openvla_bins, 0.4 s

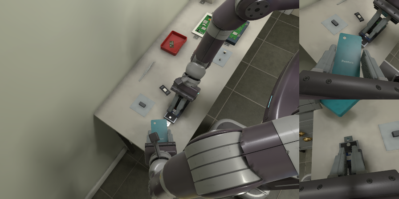R 99 41 850, -38 83 42, -81 -51 28, 15. L 35 124 753, 1 -44 90, 100 -5 -3, 57. Base. Camera 836, -6 -41 -91

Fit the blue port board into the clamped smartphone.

129 129 133 116 121 132 0 128 128 128 128 128 128 128 128 128 128
